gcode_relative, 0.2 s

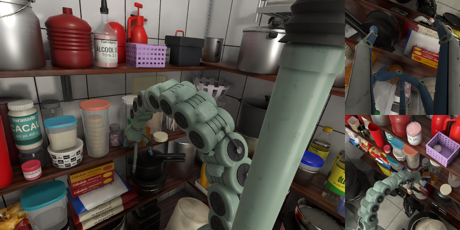R 649 -18 1383, 46 -6 -89, 53 82 22, 125, tips 0 -111 189, 116 -38 181, -23 -31 116, -33 46 192, -53 -17 192. Camera -98 357 1927, 70 -60 -38, -62 -78 9

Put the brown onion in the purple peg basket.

G91 G1 X0.0 Y0.0 Z0.0 A0.0 B0.0 C0.0 S119.3
M100 (ring) 3.6 -5.0 -0.7
M100 (little) 6.1 2.0 -0.7
